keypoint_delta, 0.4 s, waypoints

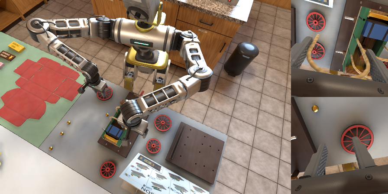R -247 819 467, 0 100 0, -89 0 45, 46. L -36 691 208, 0 100 0, -89 0 45, 95. Base. Camera 953, 2 88 48, 100 -2 0

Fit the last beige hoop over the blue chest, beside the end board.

R500500500500500500500500500 L404527509509500495491500504 B500500500
